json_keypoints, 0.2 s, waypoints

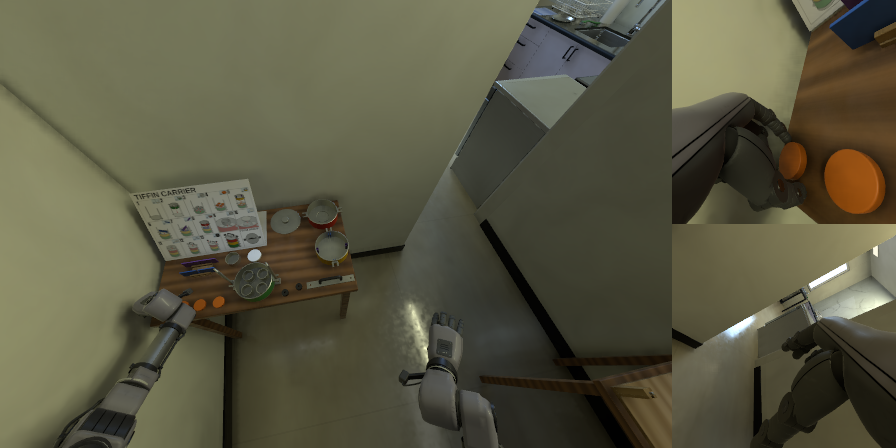R 362 -267 156, 25 -40 -88, 96 2 27, 96, tips 15 -12 123, 26 105 124, 5 106 125, -16 106 122, -40 102 103. L 264 683 17, -32 20 -93, -35 -93 -8, 32, tips 15 -14 124, 23 -78 126, 5 -43 74, -11 -40 66, -27 -37 59. Base. Head 12 58. Camera 228 14 886, 53 11 -84, 21 -98 0
{"right": {"points": [331.5, -218.5, 261.2, 306.2, -267.8, 140.0, 417.8, -265.8, 171.3], "thumb": [15.0, -12.1, 123.1], "index": [25.9, 105.4, 124.4], "middle": [5.0, 106.3, 125.3], "ring": [-16.1, 106.2, 121.7], "little": [-39.7, 102.0, 103.2]}, "left": {"points": [301.5, 659.4, 128.8, 254.4, 658.6, 15.4, 272.6, 707.1, 19.4], "thumb": [14.9, -13.8, 124.2], "index": [23.3, -78.1, 125.8], "middle": [5.0, -43.3, 74.2], "ring": [-11.3, -40.0, 65.9], "little": [-27.0, -37.4, 59.2]}, "base": [0.0, 0.0, 0.000], "head": [0.206, 1.004]}

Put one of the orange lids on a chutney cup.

{"right": {"points": [331.3, -218.6, 261.3, 306.0, -267.9, 140.1, 417.6, -265.9, 171.4], "thumb": [15.0, -12.0, 123.1]}, "left": {"points": [300.8, 659.2, 128.1, 254.9, 662.0, 15.0, 270.6, 703.8, 18.5], "thumb": [15.0, -18.7, 124.2], "index": [22.3, -73.5, 125.8], "middle": [5.0, -43.3, 74.3], "ring": [-11.5, -40.0, 66.0], "little": [-27.3, -37.6, 59.0]}}
